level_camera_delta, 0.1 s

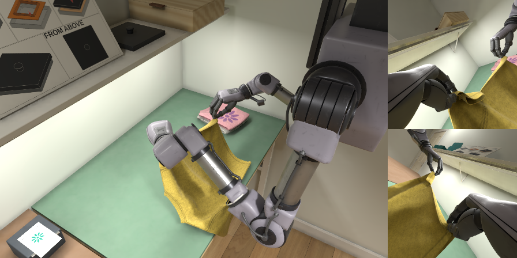R 98 727 1028, -48 87 -13, -84 -50 -22, 0, tips 15 46 122, 21 56 125, 5 56 125, -11 50 122, -29 52 110. L -94 662 794, -13 86 49, 22 51 -83, 0, tips 15 -48 121, 22 -60 125, 5 -59 125, -11 -54 122, -30 -55 109. Base. Camera 938, 0 61 79, 100 -1 0

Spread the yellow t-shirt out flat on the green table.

R490508506500500499500t504521489i499484494m500492496r500501500l500500500 L488509507499499500500t503482491i499517493m500506497r500499500l500500500 B500500500
